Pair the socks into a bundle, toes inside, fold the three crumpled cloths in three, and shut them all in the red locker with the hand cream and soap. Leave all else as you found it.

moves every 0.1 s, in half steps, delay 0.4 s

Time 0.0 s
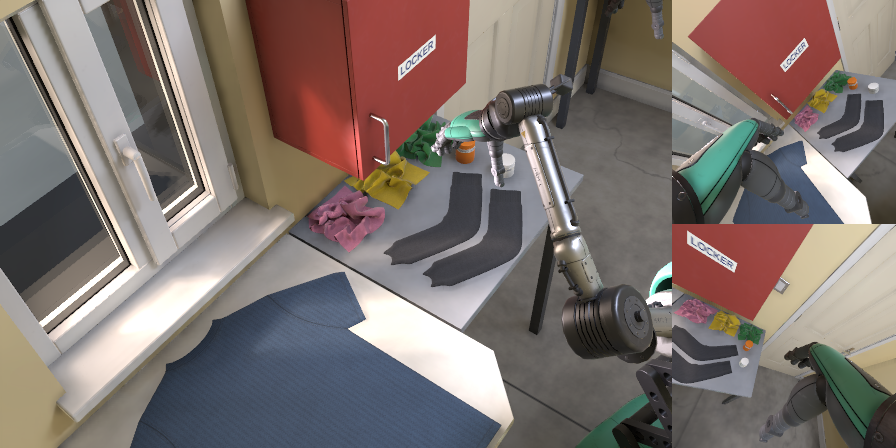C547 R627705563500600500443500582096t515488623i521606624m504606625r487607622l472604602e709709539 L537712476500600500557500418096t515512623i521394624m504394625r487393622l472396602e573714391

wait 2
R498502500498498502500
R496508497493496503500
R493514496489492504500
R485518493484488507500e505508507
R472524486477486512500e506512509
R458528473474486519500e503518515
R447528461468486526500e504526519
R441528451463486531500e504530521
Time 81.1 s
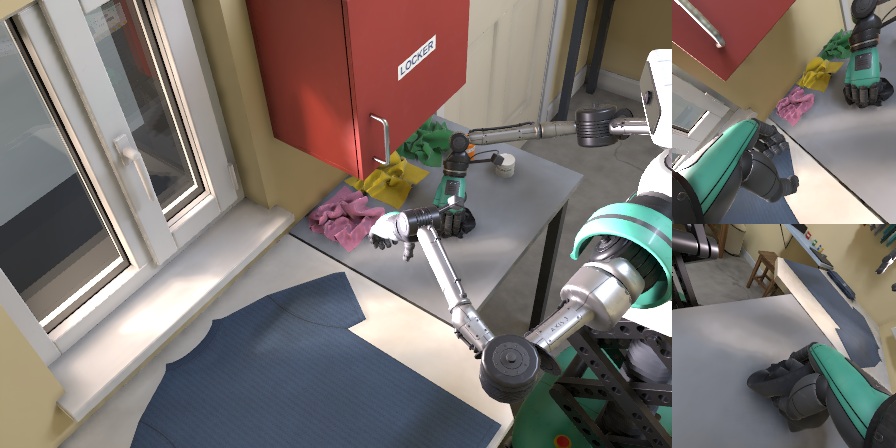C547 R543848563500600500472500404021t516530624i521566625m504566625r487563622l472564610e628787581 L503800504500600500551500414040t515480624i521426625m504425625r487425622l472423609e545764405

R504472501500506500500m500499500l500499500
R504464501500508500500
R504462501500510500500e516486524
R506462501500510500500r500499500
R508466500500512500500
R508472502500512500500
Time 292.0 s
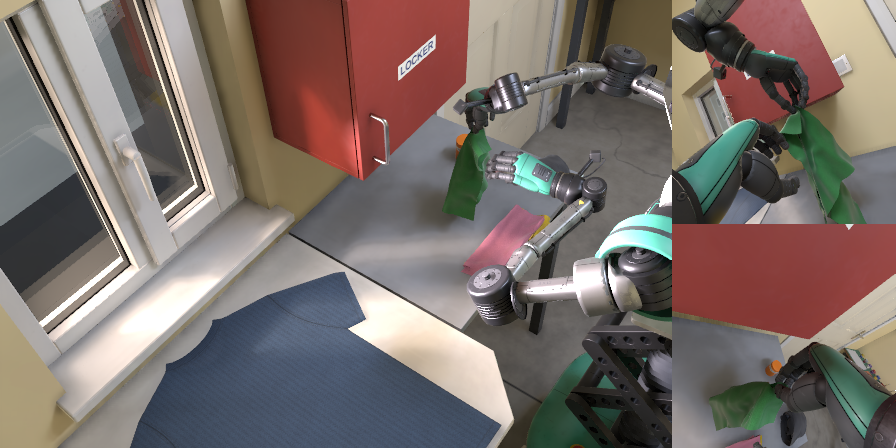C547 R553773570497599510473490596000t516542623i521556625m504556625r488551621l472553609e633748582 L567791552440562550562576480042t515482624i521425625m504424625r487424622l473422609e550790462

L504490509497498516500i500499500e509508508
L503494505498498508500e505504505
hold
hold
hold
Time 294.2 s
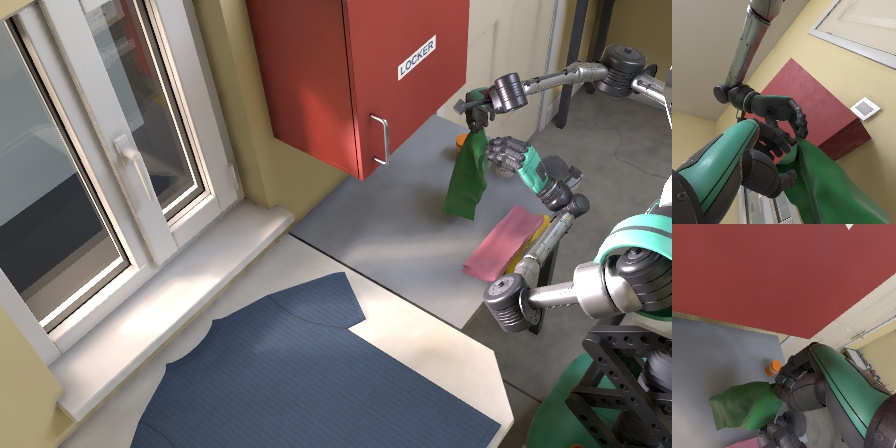C547 R553773570497599510473490596000t516542623i521556625m504556625r488551621l472553609e633748582 L562785562413507549506600497028t515473624i521431625m504430625r488431622l473429609e560801465

L502486498t500497500i500502500m500501500r500504500l500504500
L502488498t500501500i500502500m500501500r500502500l500502500
L502490498i500501500r500503500l500503500
Lt500497499i500503499m500502500r500504500l500504500
Lt500499500i500501500r500501500l501500500
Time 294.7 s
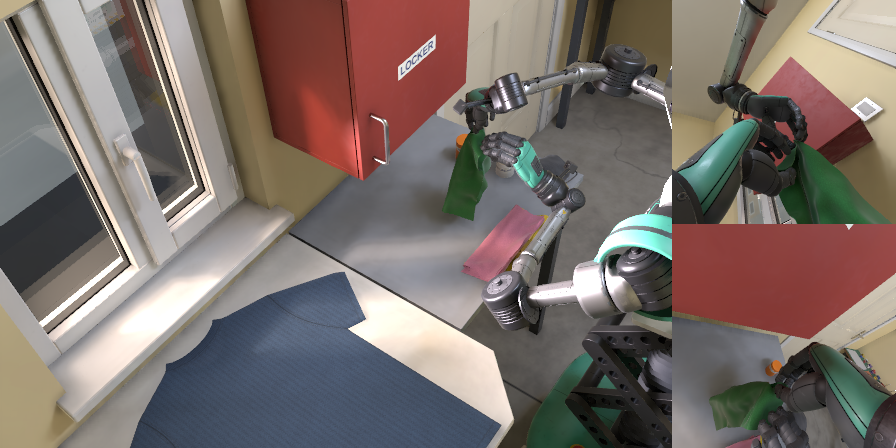C547 R553773570497599510473490596000t516542623i521556625m504556625r488551621l472553609e633748582 L560782563413508549507600496020t515470624i521435625m504434625r488435622l472433609e559800465

Lm500501500r500502500l500501500
Lt500496500i500503500m500501500r500502500l500501500
Lt500498500i500502500m500504500r500500499l500501500
Lm500501500r500502500l500503500
L500502498i500501500m500502500r500501500l500501500
L500504498t500501500i499500500r500502500l500502500
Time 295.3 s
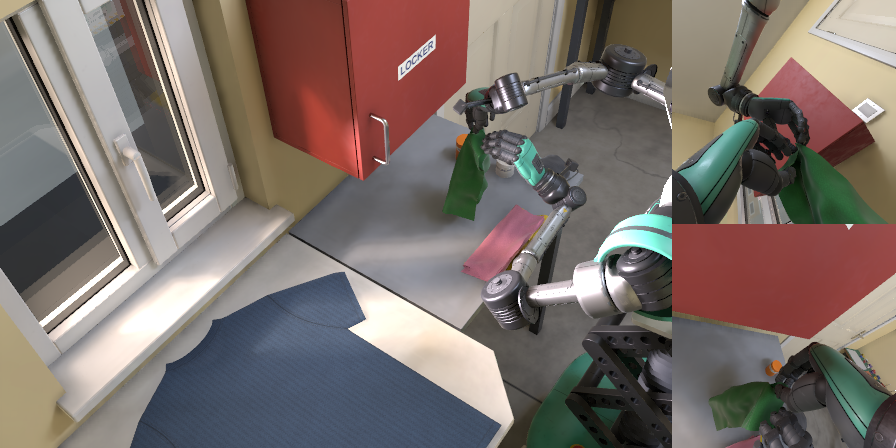C547 R553773570497599510473490596000t516542623i521556625m504556625r488551621l472553609e633748582 L560780563413508549507600496018t515469624i521437625m504435625r488439622l473436609e559800465

Lt500496499i500502499m500502499r500503500l500502500
Lt500500501i500501500m500502500r500499500l500499500
L500500500t500499500m500501500r500502500l500502500
L500502498t500497499i500502500m500501500
Lt500498500i500502500m500504500r500501500l500501500
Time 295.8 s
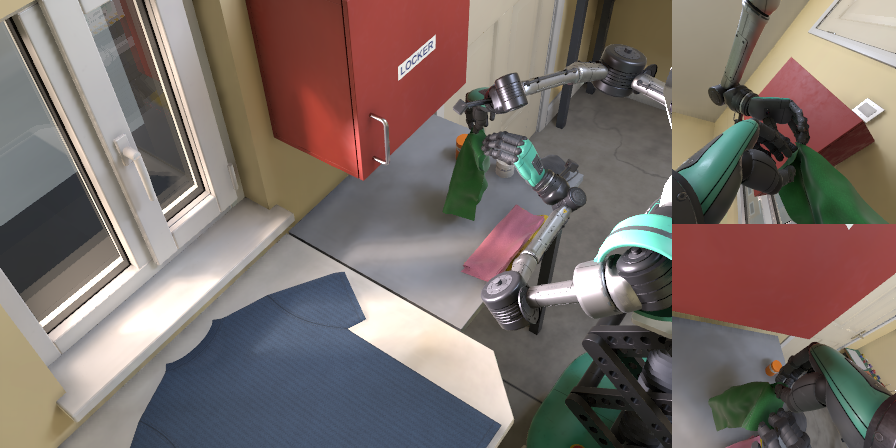C547 R553773570497599510473490596000t516542623i521556625m504556625r488551621l472553609e633748582 L560781563413507549507600496013t515467624i521440625m504437625r488441622l472439609e559800465

Lt500498500i500501500m500501500r500501500l500502500
Lt500502501m500501500r500499500l500499500
Lt500499500r500502500l500502500
Lt500495499i500503500m500502500r500503500l500503500
Lt501491497i500505498m500503499
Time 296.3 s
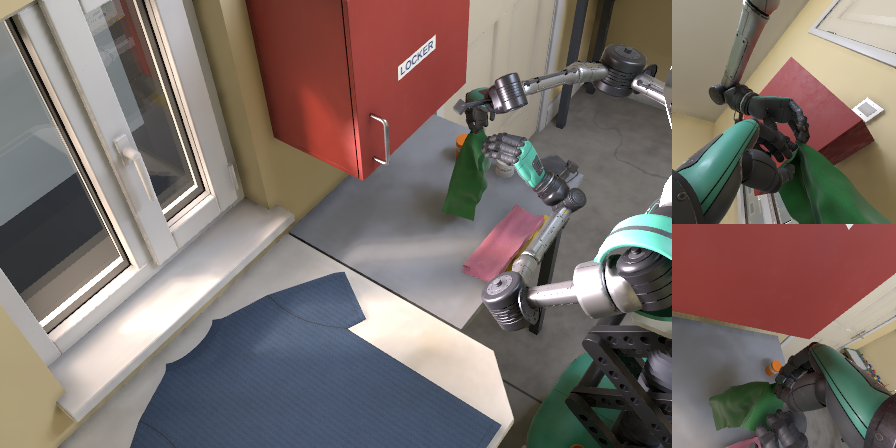C547 R553773570497599510473490596000t516542623i521556625m504556625r488551621l472553609e633748582 L560781562413507549507600496008t515464623i521442625m504440625r488443621l472441609e559800465

Lr500502500
Lt500495498i500503499m500502499r500502500l500502500
hold
hold
hold
hold
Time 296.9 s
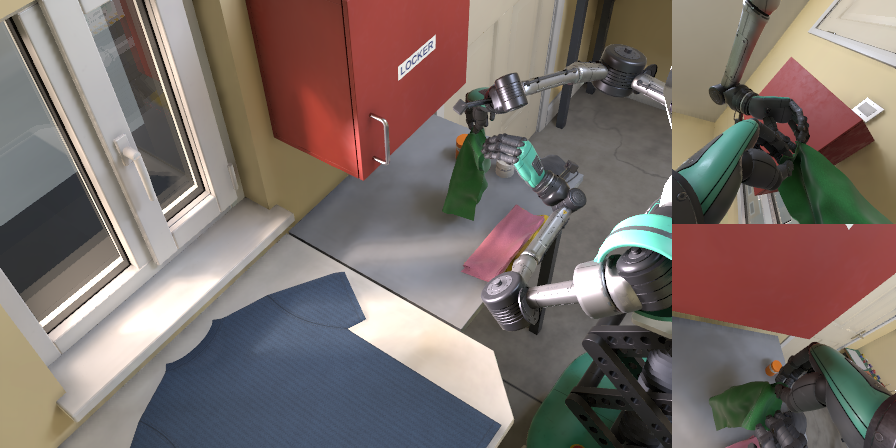C547 R553773570497599510473490596000t516542623i521556625m504556625r488551621l472553609e633748582 L560781562413507549507600496000t516458622i521445624m504443624r488446622l472445609e559800465

L500500500
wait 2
R500490500502500500500 L500488500
R500478500504500501500 L500476500
R500468498506498501500e501472496 L498464500e489484504
R500462498506498501500e503458496 L498460500e487482505
R500460498506498501500e505454495 L498458498e489484504
R498460498506496501500e506454493 L498460498
R498462500e506460493 L498466500
